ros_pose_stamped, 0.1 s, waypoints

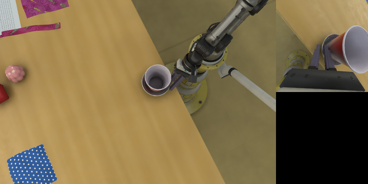R 252 84 36, 57 18 -80, 67 -67 33, 13. Camera 475 240 1125, -9 -17 -98, -90 43 0
pose: {position: {x: 0.2521, y: 0.0838, z: 0.0360}, orientation: {x: 0.858, y: 0.406, z: 0.313, w: 0.042}}
gripper: {position: 0.0130}

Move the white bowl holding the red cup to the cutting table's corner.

pose: {position: {x: 0.2531, y: 0.0843, z: 0.0349}, orientation: {x: 0.857, y: 0.407, z: 0.314, w: 0.041}}
